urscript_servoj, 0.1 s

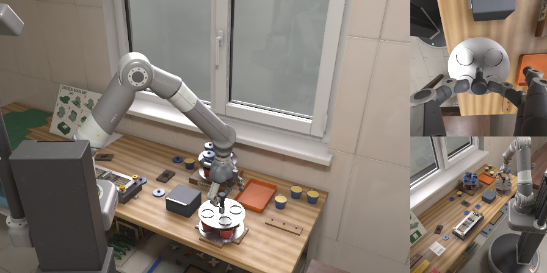R joints 73 30 -1 109 -11 48 -52, 198 -495 161, 0 0 -100, 81 -59 0, 34, tips 0 -30 157, 30 102 173, 0 27 160, -30 102 173. Torso joints 785. Base. Camera -1019 -420 1098, 88 -1 -48, -1 -100 0
servoj([1.2826, 0.5153, -0.0216, 1.9102, -0.1973, 0.8302, -0.9064])
rq_move(198)
set_thumb([0.000, -0.030, 0.157])
set_index([0.030, 0.102, 0.173])
set_middle([0.000, 0.027, 0.160])
set_ring([-0.030, 0.102, 0.173])
set_torso([0.785])
set_base([0.000, 0.000, 0.0000])

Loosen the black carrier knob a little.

servoj([1.2816, 0.5157, -0.0231, 1.9103, -0.1968, 0.8299, -0.9031])
rq_move(191)
set_thumb([0.000, -0.031, 0.157])
set_index([0.030, 0.119, 0.162])
set_middle([0.000, 0.030, 0.160])
set_ring([-0.030, 0.118, 0.163])
set_base([0.000, 0.000, 0.0001])
